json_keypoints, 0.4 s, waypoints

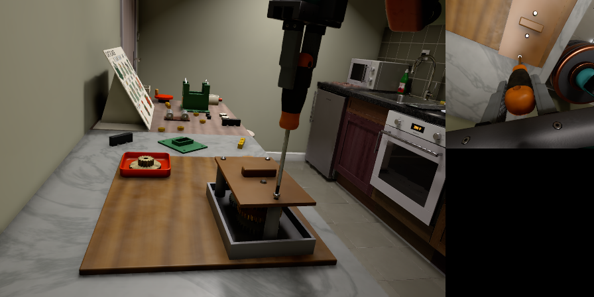R 685 58 295, 2 -2 -100, -68 -73 0, 33. Camera 775 509 334, 0 -95 -32, -100 -4 9
{"arm": {"points": [682.7, 59.6, 414.7, 702.6, 77.1, 294.7, 666.5, 38.3, 294.7]}}

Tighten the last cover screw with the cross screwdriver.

{"arm": {"points": [684.5, 58.0, 408.7, 706.2, 57.5, 288.7, 663.0, 53.8, 288.7]}}
